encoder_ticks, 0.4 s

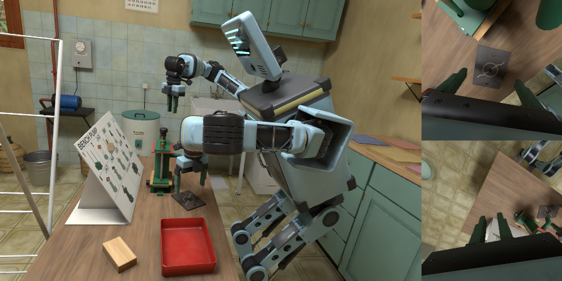R joints 154 49 -108 103 -67 93 9, 491 -263 273, 0 0 -100, -67 74 0, 25. L joints 129 27 -110 118 89 -72 29, 412 82 62, 0 -1 -100, -87 -50 1, 104. Torso joints 357. Base. Camera 512 928 537, -18 -93 -32, -98 15 11
3804,2605,815,3221,1282,3104,2153,25,3517,2350,797,3386,3066,1231,2383,104,357,0,0,2048

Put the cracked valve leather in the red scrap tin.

3804,2606,815,3221,1282,3104,2153,25,3482,2350,777,3373,3024,1250,2388,104,357,0,0,2048
